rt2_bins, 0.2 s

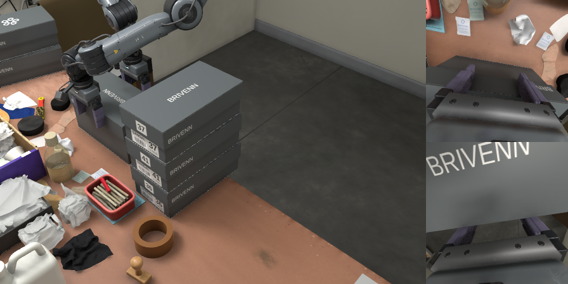R 352 53 134, -2 2 -100, 5 -100 -2, 94. L 546 63 135, -1 0 -100, 5 -100 0, 94. Base. Camera 1050 1161 1006, -52 -55 -65, -72 69 0

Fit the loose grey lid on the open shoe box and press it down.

0 128 128 121 128 128 128 0 128 128 120 128 128 128 0 128 128 128
